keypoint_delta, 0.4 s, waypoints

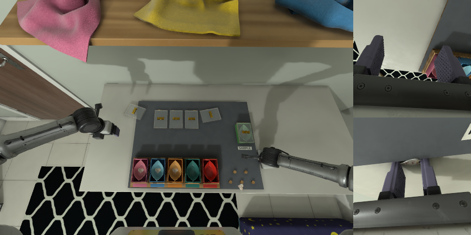R 482 803 63, 34 94 4, -8 -1 100, 27. L -335 654 177, 0 100 0, 100 0 -1, 81. Base. Head 0 69. Camera 821, 0 93 36, 100 0 0

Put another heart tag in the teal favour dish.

R482478498506497503507497494 L500500500500500500500500500 B500500500 E500500
